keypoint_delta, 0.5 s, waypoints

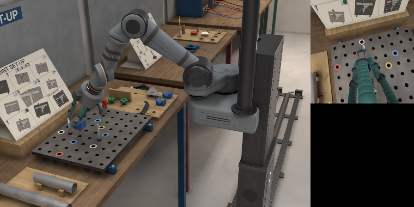R -375 796 1467, -53 81 26, -1 -31 95, 43. Base. Camera 917, -2 45 89, 100 4 0

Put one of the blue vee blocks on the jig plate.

R473531475498496508498503488 B500500500
